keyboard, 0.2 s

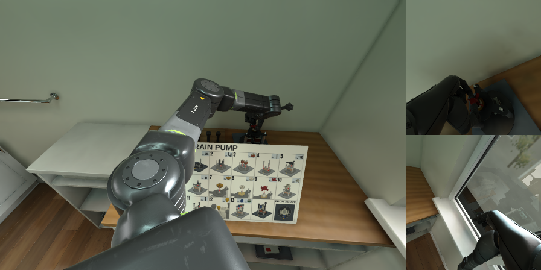R 497 179 -87, 0 100 0, 91 0 42, 96, tips 15 -12 123, 21 106 124, 4 106 125, -13 107 122, -28 104 102. L 271 523 664, 2 100 2, 18 2 -98, 4, tips 18 -33 107, 18 -58 108, 6 -45 64, -10 -42 57, -22 -41 52. Base. Head 65 41. Camera 1487, 0 65 76, 100 0 0

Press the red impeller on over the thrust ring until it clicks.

L> f3 w1 x4 thumb -1 -7 -3 index 1 6 -4
